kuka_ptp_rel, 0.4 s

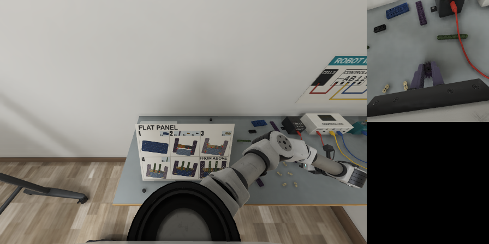R joints 47 82 109 56 127 85 -115, 562 -613 27, 68 2 -73, 3 -100 -1, 17. Torso joints 677. Base. Camera 248 0 685, 65 0 -76, 0 -100 0

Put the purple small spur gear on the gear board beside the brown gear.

PTP_REL {A1 -2.84, A2 3.35, A3 -1.09, A4 5.48, A5 -1.07, A6 2.63, A7 0.44}
GRIP(0.0)
